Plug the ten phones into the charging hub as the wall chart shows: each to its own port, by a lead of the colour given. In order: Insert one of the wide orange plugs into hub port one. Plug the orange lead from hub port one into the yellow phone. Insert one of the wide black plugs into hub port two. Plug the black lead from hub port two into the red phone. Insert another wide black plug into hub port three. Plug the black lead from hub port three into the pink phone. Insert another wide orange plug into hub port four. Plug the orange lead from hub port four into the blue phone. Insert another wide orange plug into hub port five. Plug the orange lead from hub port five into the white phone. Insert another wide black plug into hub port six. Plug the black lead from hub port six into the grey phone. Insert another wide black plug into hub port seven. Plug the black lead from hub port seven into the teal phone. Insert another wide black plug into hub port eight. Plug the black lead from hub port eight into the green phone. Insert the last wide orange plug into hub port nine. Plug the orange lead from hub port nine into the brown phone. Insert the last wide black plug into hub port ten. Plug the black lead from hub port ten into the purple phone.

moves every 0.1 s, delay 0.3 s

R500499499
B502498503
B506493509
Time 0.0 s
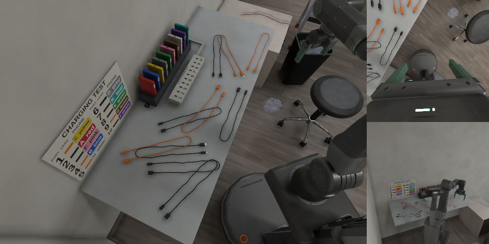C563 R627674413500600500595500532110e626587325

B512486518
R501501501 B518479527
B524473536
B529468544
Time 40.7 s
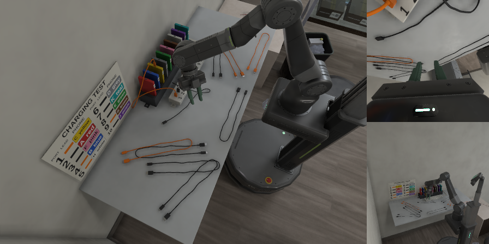C563 R515720388521584450592499538031e571607402

R478505494487539502500
R475505496488539505500
R473505497488538507500
R472505498489537507500
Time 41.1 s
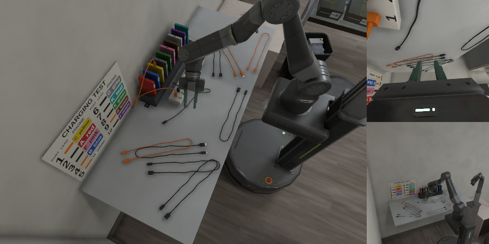C563 R507723382488572432598499481031e571607407

R472506498491534507500
R473509497494528507500
R475515497497520506500
R480518496499512504500
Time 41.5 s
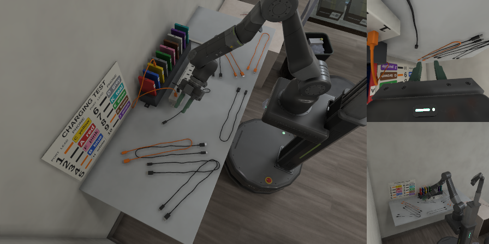C563 R494725381445557440573499432031e571608409

R487517495500505502500
R494513496
R498508498
R499504499
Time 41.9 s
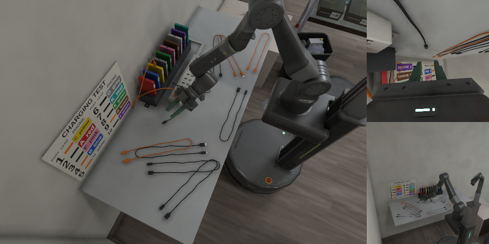C563 R483732379427550454553499415031e564614409

hold
hold
hold
R499503500500500500489
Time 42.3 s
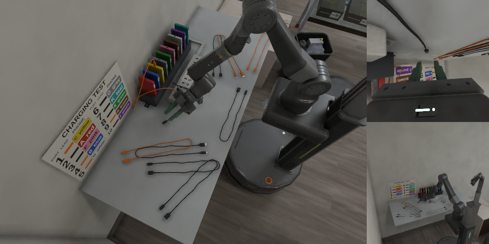C563 R482736378427550454553500415031e560618408

R497507498
R495510497
R494512497
R495512497
R496510497
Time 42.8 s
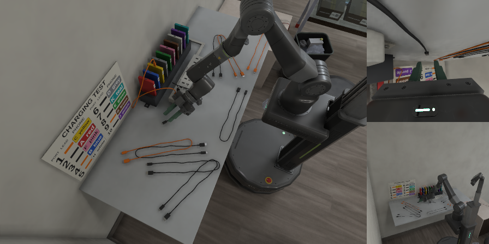C563 R481738377427550454553500415031e558620408

R498507497
R498504498
hold
hold
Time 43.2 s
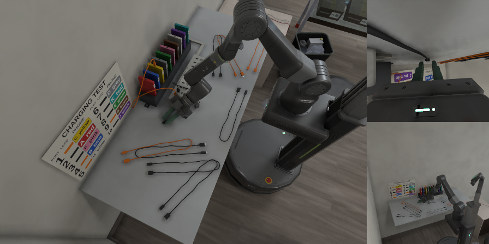C563 R478743376427550454553500415020e554624408

R502499501500499500479
hold
hold
hold
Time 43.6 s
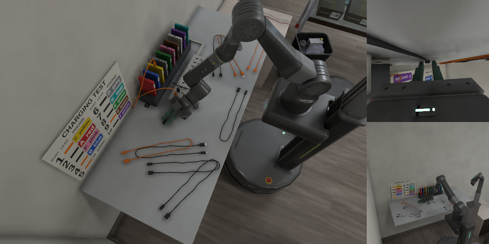C563 R477744375427550454553500415020e553626408

R501499500
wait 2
R502493501
R505484502
R511473503
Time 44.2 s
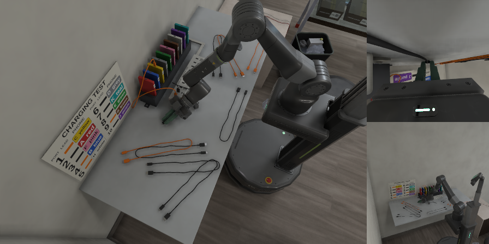C563 R477744375427550454554500416010e553626408

R518466502
R535469497
R551475492
R553471493
